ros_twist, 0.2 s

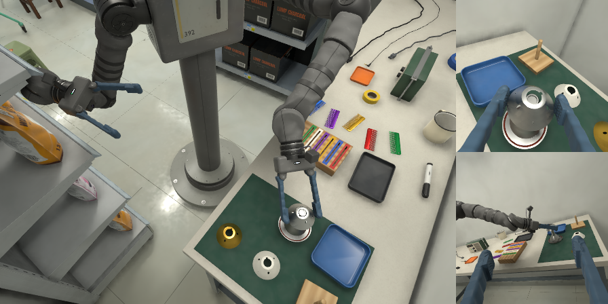R 346 -322 273, 68 73 -7, 71 -68 -21, 124. L 743 -7 103, 80 -24 -56, -28 -96 1, 73. Camera 895 -295 797, -50 24 -83, 44 90 0

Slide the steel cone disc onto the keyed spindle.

right_twist: {linear: {x: 0.000, y: 0.000, z: 0.000}, angular: {x: 0.00, y: 0.00, z: 0.00}}
right_gripper: {position: 0.124}
left_twist: {linear: {x: -0.003, y: 0.000, z: 0.002}, angular: {x: 0.03, y: -0.01, z: -0.72}}
left_gripper: {position: 0.064}
